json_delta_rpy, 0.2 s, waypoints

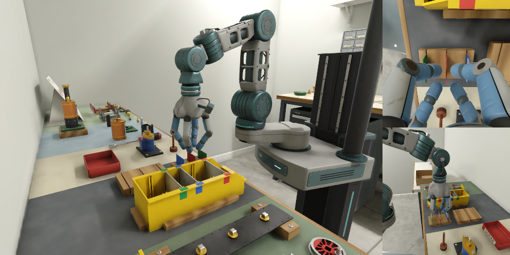R 477 53 940, 0 0 -100, 88 -48 0, 27, tips 0 -23 157, 23 0 158, 0 23 158, -23 0 158. Base. Camera 644 684 1188, -25 -93 -28, -97 26 -1

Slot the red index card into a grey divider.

{"arm": {"position": {"x": 0.2, "y": 1.0, "z": -13.1}, "rotation": {"roll": 0.0, "pitch": -0.1, "yaw": -0.5}, "thumb": {"thumb_x": 0.0, "thumb_y": -0.3, "thumb_z": 0.0}, "index": {"index_x": -0.1, "index_y": 0.0, "index_z": 0.0}, "middle": {"middle_x": 0.0, "middle_y": 0.8, "middle_z": 0.0}, "ring": {"ring_x": 0.1, "ring_y": 0.0, "ring_z": 0.0}}}
